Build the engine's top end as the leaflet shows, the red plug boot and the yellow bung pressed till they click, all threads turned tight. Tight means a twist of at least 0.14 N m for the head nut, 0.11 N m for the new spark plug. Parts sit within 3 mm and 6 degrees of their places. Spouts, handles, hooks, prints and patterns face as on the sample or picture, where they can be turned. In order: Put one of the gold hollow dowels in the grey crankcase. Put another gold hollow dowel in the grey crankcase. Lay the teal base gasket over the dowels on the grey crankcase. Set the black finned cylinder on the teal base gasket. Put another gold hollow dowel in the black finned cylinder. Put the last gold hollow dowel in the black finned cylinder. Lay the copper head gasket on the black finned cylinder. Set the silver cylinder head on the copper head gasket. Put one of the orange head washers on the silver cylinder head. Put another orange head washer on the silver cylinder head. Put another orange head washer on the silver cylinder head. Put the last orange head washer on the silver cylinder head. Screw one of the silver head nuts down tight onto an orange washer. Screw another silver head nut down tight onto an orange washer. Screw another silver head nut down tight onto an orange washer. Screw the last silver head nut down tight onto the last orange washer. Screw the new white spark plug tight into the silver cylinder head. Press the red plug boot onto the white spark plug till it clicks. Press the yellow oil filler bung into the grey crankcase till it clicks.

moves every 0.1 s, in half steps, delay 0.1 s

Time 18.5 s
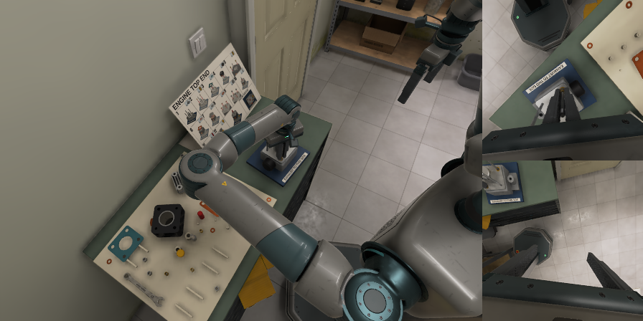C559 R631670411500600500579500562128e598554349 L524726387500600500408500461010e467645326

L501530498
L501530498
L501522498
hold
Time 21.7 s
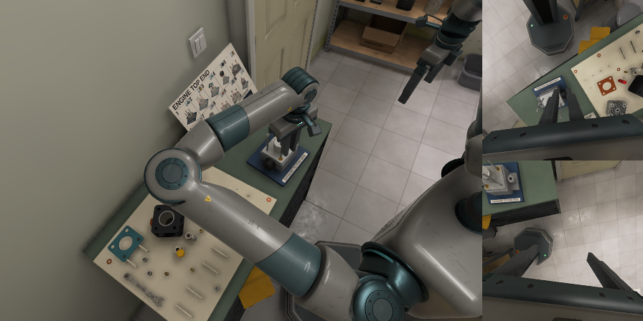C559 R631670411500600500579500562128e598553349 L525679361500600501419500442019e461615308

L456488388498456499500
L436498403498454499500
L422504416498454499500e457516382
L408510432498454499500e461524382
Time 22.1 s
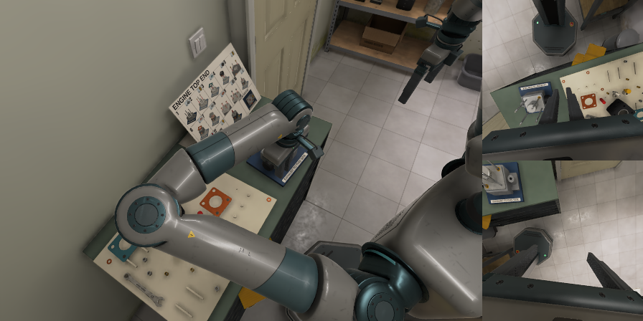C559 R631669411500600500579500562128e598554349 L515678340500600501439501420019e452612284

L399512441498454499500e466530381
L393516451498454499500e472538388
L387520460499454502500e477542395
L381522466499454502500e484544405
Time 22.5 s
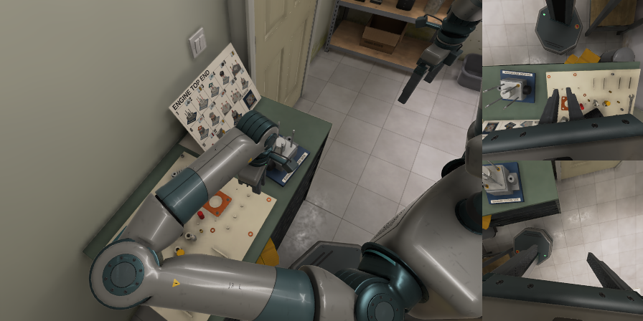C559 R631669411500600500579500562128e598553350 L496680331501600501464501407019e446618263

L379524471499454502500e488544411
L376524474499454502500e491544419
L376526474499456502500e495538428
L376528474499456502500
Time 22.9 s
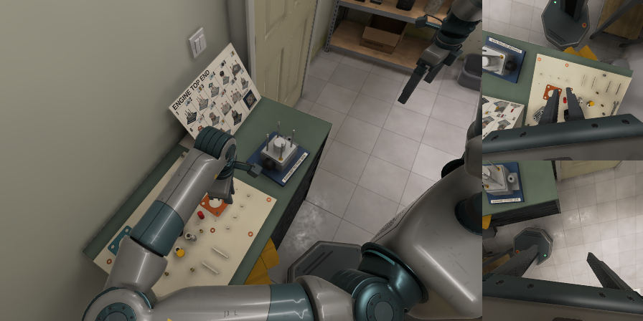C559 R631669411500600500579500562128e598553349 L477684327501600500488501401019e444624250

L377534475499456502500
L385548478499458502500
L397566480501462503500
L425588486501472503500
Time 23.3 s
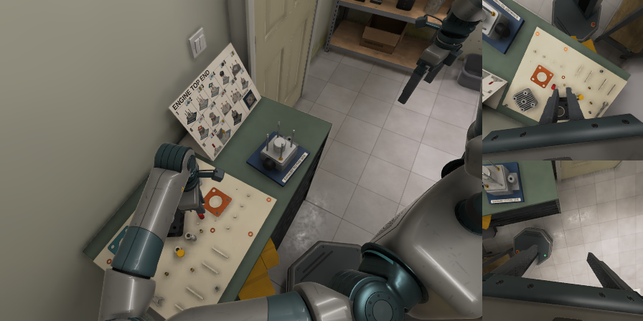C559 R631669411500600500579500562128e598553349 L453693322501600500517500401019e444633238

L455606493501482503500e497540488
L481616498e496534498
L496618500
L502604501
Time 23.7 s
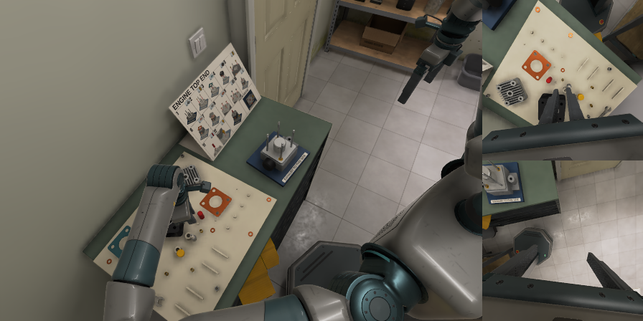C559 R631669411500600500579500562128e598554349 L446713321501600500525500403019e444640237

L504584500
L504562502
L504546500
L503528499
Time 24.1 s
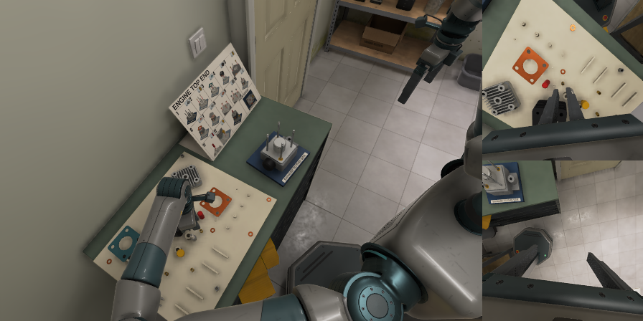C559 R631669411500600500579500562128e598554349 L447726321500600500524500403019e443644238

L503512499
hold
hold
hold
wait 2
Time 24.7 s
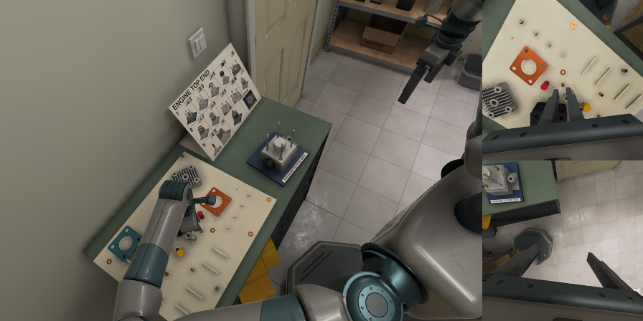C559 R631669411500600500579500562128e598554349 L447728321500600500524500403019e443645237

L504496502
hold
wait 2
L504510500
L504526500
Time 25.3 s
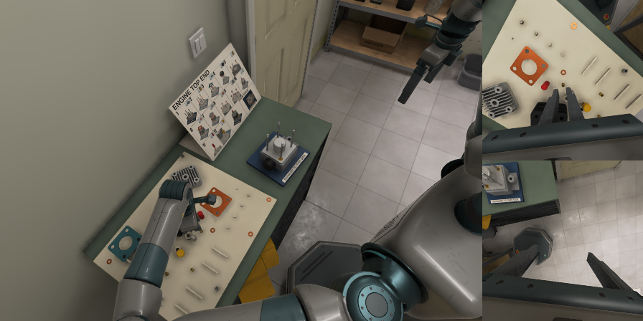C559 R631669411500600500579500562128e598554349 L447728322500600501524500403019e443645238

L505546498
L503558497
L503562497
L503556499
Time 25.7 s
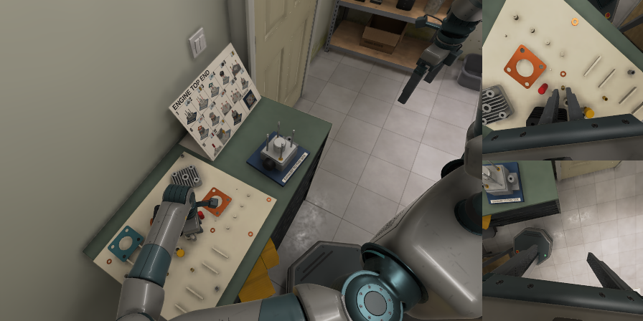C559 R631669411500600500579500562128e598554349 L447736321500600500524500403019e443648239

L503542499
L504526500e498504514
L503512499e499500506
L502502501
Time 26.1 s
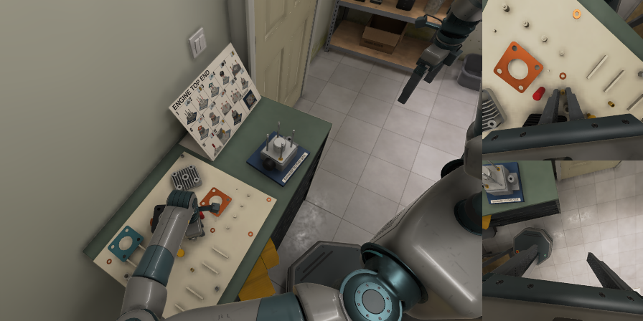C559 R631669411500600500579500562128e598554349 L447744321500600500524500403019e442651240

hold
hold
L503498499499500502481
hold
hold
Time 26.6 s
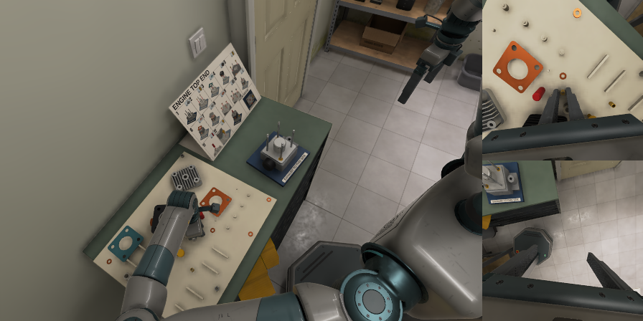C559 R631669411500600500579500562128e598553349 L447744321500600500524500403015e443651240

L504496500500500500500
L504494500
L504482502
L506466505500498500500
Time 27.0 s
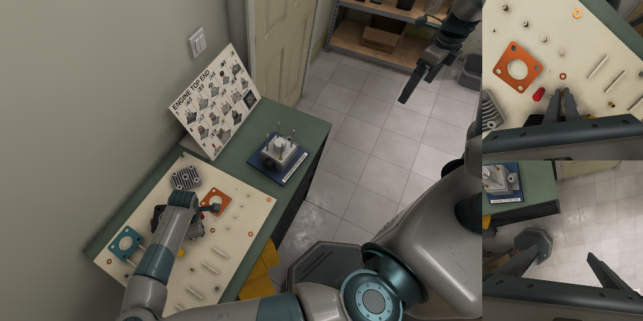C559 R631669411500600500579500562128e598553349 L447744321500600500524500403010e443651240

L522440519500494500500
L544424533500486500500
L566416552500480500500
L579418564500476500500e495462574
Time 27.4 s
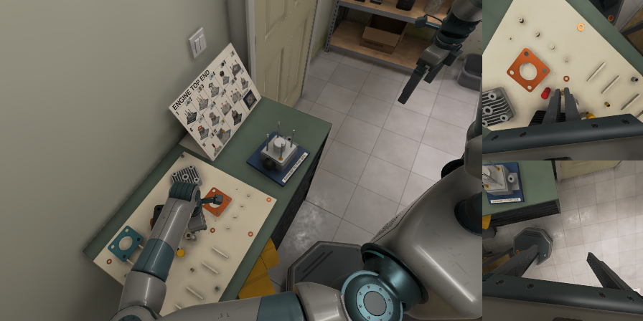C559 R631669411500600500579500562128e598553349 L451734325500600501529501404010e442648242

L586424572500474500500
L590428574500472500500
L591430574501472498500
L591430574501472498500
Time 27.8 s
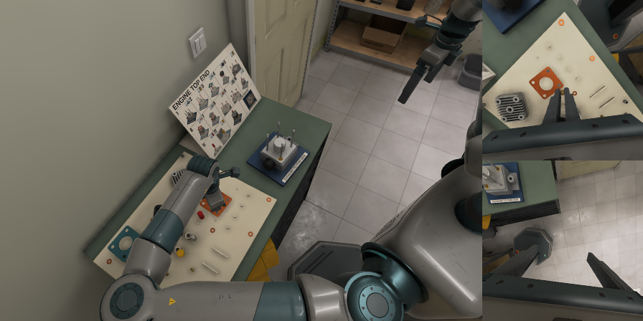C559 R631669411500600500579500562128e598554349 L466721338499600500544501410010e442641255

L590434578501472498500e515458608
L589438580500470500500e521454613
L586440585500470500500e529452616
L587444588500470500500
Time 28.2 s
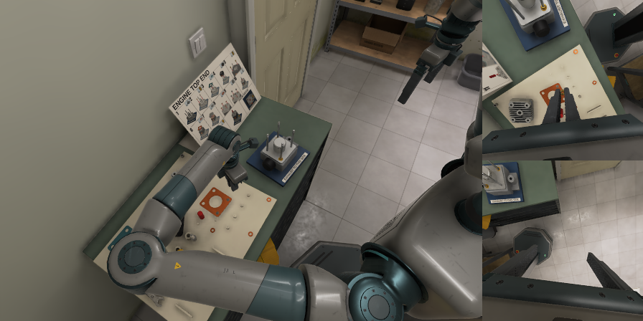C559 R631669411500600500579500562128e598554349 L481710351500600500560500420010e444634273

L585448593500470500500
L582452596500468500500
L578456599501468498500
L576462603503468499500
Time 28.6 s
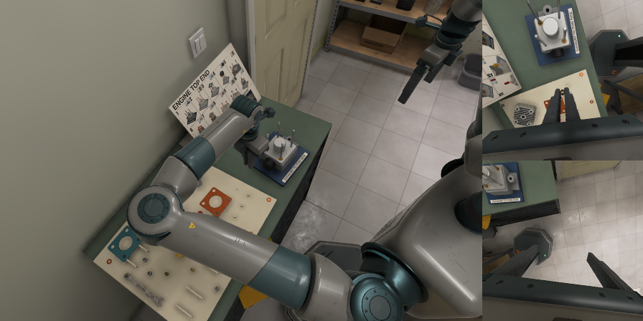C559 R631669411500600500579500562128e598554349 L496701368500600499574500432010e450627294

L575468606503468499500e565474609
L574472608502468501500
L569474608502468501500
L568478608502470501500
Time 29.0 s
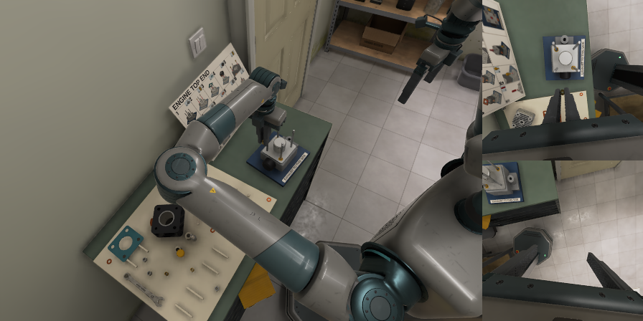C559 R631669411500600500579500562128e598554349 L508696387500600499586499448010e462622313

L561482602502472501500
L557488596502472501500
L549500581502476501500
L540512562502482501500
